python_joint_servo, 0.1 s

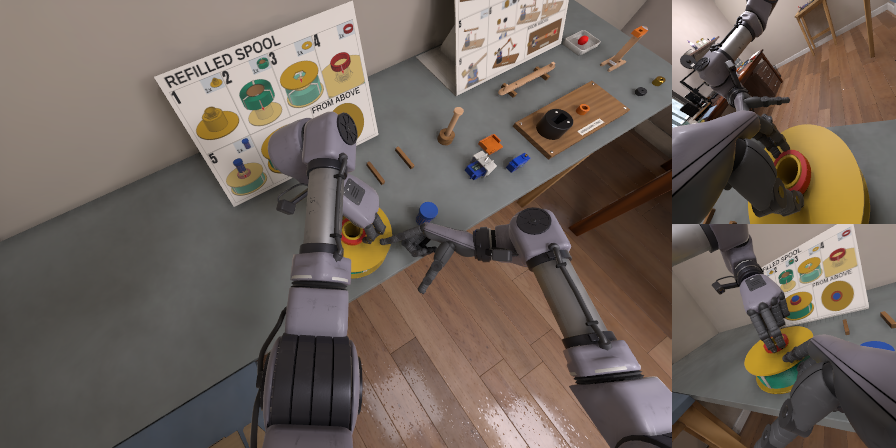R joints 48 -19 34 52 -74 -19, 556 142 57, -58 61 -54, 74 67 -3, 73, tips 15 -12 123, 26 107 124, 5 43 74, -11 40 66, -27 38 60. L joints 55 8 42 41 -108 -102, 605 254 78, 0 -1 -100, 25 97 -1, 52, tips 14 -11 124, 23 -78 125, 5 -78 125, -12 -43 56, -28 -40 51. Torso joints 545. Base. Camera 369 246 646, 39 7 -92, 16 -99 -1
right.servo_j([0.841, -0.324, 0.585, 0.906, -1.293, -0.336])
right.gripper.move(0.073)
right.move_thumb(0.015, -0.012, 0.123)
right.move_index(0.026, 0.107, 0.124)
right.move_middle(0.005, 0.043, 0.074)
right.move_ring(-0.011, 0.040, 0.066)
right.move_little(-0.027, 0.038, 0.060)
left.servo_j([0.962, 0.135, 0.738, 0.724, -1.893, -1.776])
left.gripper.move(0.052)
left.move_thumb(0.014, -0.011, 0.124)
left.move_index(0.023, -0.078, 0.125)
left.move_middle(0.005, -0.078, 0.125)
left.move_ring(-0.012, -0.043, 0.056)
left.move_little(-0.028, -0.040, 0.051)
torso.move(0.545)
base.move(0.000, 0.000, 0.000)

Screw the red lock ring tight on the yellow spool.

right.servo_j([0.836, -0.329, 0.582, 0.868, -1.295, -0.301])
right.gripper.move(0.072)
right.move_index(0.026, 0.111, 0.122)
right.move_little(-0.027, 0.037, 0.059)
left.servo_j([0.935, 0.139, 0.792, 0.737, -1.903, -1.742])
left.gripper.move(0.053)
left.move_thumb(0.014, -0.010, 0.124)
left.move_index(0.023, -0.079, 0.125)
left.move_middle(0.005, -0.079, 0.125)
left.move_little(-0.027, -0.040, 0.051)
